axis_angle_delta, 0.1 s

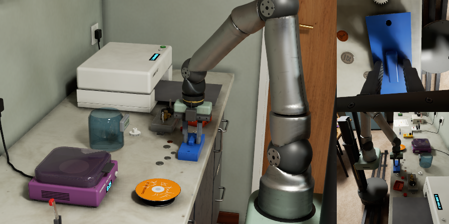R 333 -208 40, 0 0 -100, -100 0 0, 30. Camera 77 1369 752, 19 -91 -36, -98 -21 1

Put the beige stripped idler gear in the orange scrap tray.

position: 0.0 -0.1 1.5
